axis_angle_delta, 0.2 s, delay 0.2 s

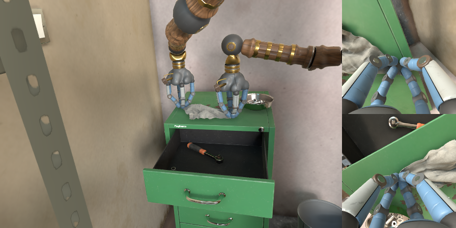R 628 19 872, 1 0 -100, 93 -37 1, 0, tips 0 -9 180, 11 -1 181, 1 8 182, -11 0 180. L 867 140 872, 0 0 -100, 31 95 0, 13, tips 0 17 179, 18 1 180, 1 -17 179, -21 1 181. Camera -195 620 1297, 86 -34 -38, -40 -91 -10

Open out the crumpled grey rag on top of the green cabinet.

right position: -0.2 0.0 -0.3; rotation: -0.35 0.93 -0.08 0.2; thumb: 0.0 2.0 -1.3; index: -2.8 0.1 -1.9; middle: 0.0 -2.9 -1.9; ring: 2.8 0.1 -1.9
left position: -0.2 0.0 2.1; rotation: 0.01 -0.02 1.00 15.1; thumb: 0.0 0.0 0.0; index: -0.1 -0.1 -0.1; middle: -0.1 -0.1 0.0; ring: 0.3 -0.1 -0.2
